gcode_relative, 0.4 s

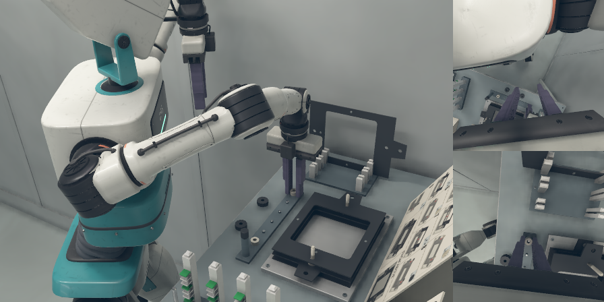R 446 89 10, 0 0 -100, 86 -51 0, 19. L 225 120 269, 0 0 -100, 0 100 0, 48. Base. Camera 348 -1000 828, -5 84 -53, 100 2 -6

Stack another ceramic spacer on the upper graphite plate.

T1 G91 G1 X1.2 Y-0.9 Z28.3 A0.0 B0.0 C0.0 S9.3
